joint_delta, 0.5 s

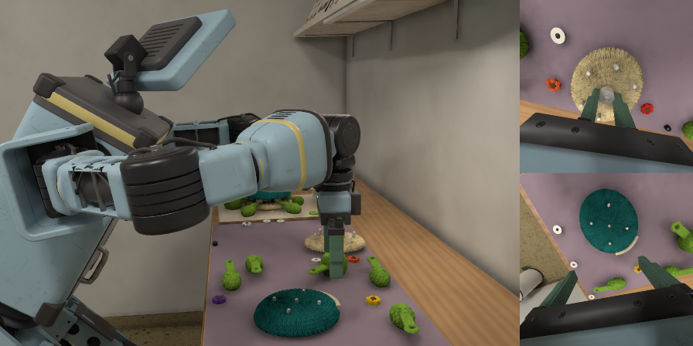R joints 132 58 -91 99 -84 96 -131, 528 -342 138, 0 -1 -100, 13 99 -1, 110. L joints 125 7 -99 60 97 -84 55, 623 43 53, 0 0 -100, -6 100 0, 26. Torso joints 323. Base. Camera 353 -1102 440, 7 98 -19, 100 -8 -3

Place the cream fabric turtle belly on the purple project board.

R501500500502500500501500 L516528511567501486504475
